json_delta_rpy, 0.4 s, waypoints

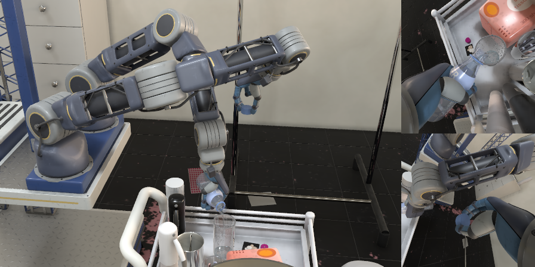R 709 -70 393, 0 0 -100, -84 54 0, 23, tips 13 20 104, 20 56 105, 5 56 105, -8 36 47. L 611 -174 135, -50 -26 -83, -76 -34 56, 0, tips 15 -33 99, 17 -43 100, 4 -35 101, -9 -42 99. Camera 714 -1183 913, -10 87 -48, 99 12 0

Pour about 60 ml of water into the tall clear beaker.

{"right": {"position": {"x": 0.0, "y": 0.1, "z": 0.1}, "grip": 0.10, "thumb": {"thumb_x": 1.0, "thumb_y": 19.0, "thumb_z": -6.0}, "index": {"index_x": -1.9, "index_y": -11.3, "index_z": -3.9}, "middle": {"middle_x": -0.1, "middle_y": -7.9, "middle_z": -2.7}, "ring": {"ring_x": 0.0, "ring_y": 0.1, "ring_z": 0.0}}, "left": {"position": {"x": 2.7, "y": -3.9, "z": -2.1}, "rotation": {"roll": -8.1, "pitch": -4.1, "yaw": 0.3}, "thumb": {"thumb_x": 5.8, "thumb_y": -37.9, "thumb_z": -26.1}, "index": {"index_x": 0.4, "index_y": 15.4, "index_z": -7.6}, "middle": {"middle_x": 1.0, "middle_y": 9.8, "middle_z": -5.9}, "ring": {"ring_x": 0.1, "ring_y": 1.0, "ring_z": -0.4}}}
